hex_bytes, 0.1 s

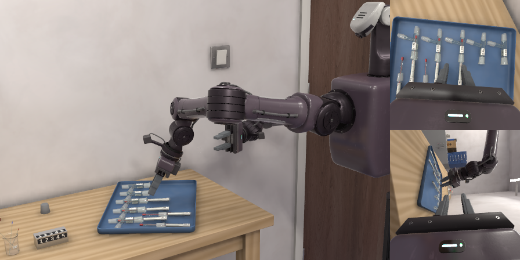R 67 484 1662, -65 0 -76, 0 -100 0, 30. L -150 572 1461, -47 88 1, 2 0 100, 30. Camera 633, -1 25 97, 100 3 0

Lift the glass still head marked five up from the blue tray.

804802803800800800BAA8058717FC7FC823809BA9
